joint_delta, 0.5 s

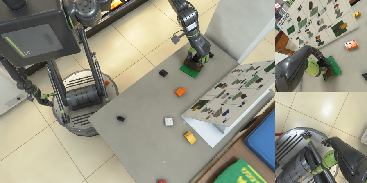R joints -45 13 -6 77 -134 23 -129, 8 -186 380, 2 78 -63, 27 -61 -74, 96, tips 15 -12 123, 21 106 124, 4 106 125, -13 107 122, -28 104 102. L joints 66 124 -91 108 78 -32 28, 235 641 829, 0 0 -100, -83 -56 0, 29, tips 16 -24 124, 24 -69 125, 6 -68 125, -10 -43 56, -22 -42 51. Torso joints 314. Base. Camera 650 244 1624, -39 10 -92, 29 96 -2

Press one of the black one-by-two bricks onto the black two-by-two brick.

R500501499499502500499500t500500500i500500500r500500500 L492521558528551461454502t499499499i500498500m500498500r500503510l501503509 B500500500
